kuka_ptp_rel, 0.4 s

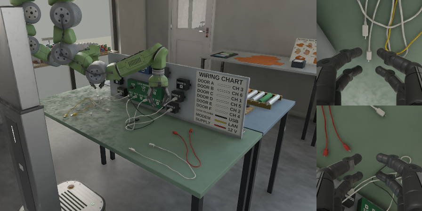R joints 49 -9 54 69 63 -151 -122, 350 -507 186, 0 1 -100, -71 70 0, 24, tips 18 -20 147, 18 20 147, -18 20 147, -18 -20 146. L joints 2 -10 54 53 41 -119 13, 499 203 91, 0 -2 -100, -90 43 0, 24, tips 19 20 146, 18 -20 146, -18 -20 147, -18 20 146. Torso joints 823. Base. Camera -577 -1303 665, 70 60 -37, 65 -76 0

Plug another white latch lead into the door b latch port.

L: PTP_REL {A1 6.81, A2 11.14, A3 -7.84, A4 -12.20, A5 10.93, A6 0.83, A7 -7.10}
L: GRIP(13.3)
L: SET_thumb({thumb_x 0.0, thumb_y -0.5, thumb_z 1.0})
L: SET_index({index_x 0.0, index_y -0.4, index_z 0.5})
L: SET_middle({middle_x 0.0, middle_y -0.2, middle_z 0.5})
L: SET_ring({ring_x 0.0, ring_y 0.4, ring_z 0.4})
